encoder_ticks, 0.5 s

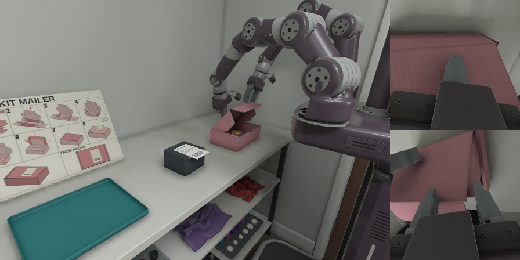R joints 16 9 42 93 36 40 -36, 436 -208 194, 13 35 -93, -13 -92 -37, 59. L joints -23 42 33 61 39 39 -13, 511 -96 123, 2 -44 -90, -10 -90 43, 0. Torso joints 730. Base. Camera -2 849 423, 56 -76 -34, -80 -60 4
2227,2154,2528,3104,2460,2498,1637,59,1790,2531,2425,2737,2493,2491,1903,0,730,0,0,2048

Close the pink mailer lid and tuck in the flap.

2184,1994,2590,3255,2525,2511,1496,0,1790,2534,2424,2735,2492,2492,1904,0,730,0,0,2048
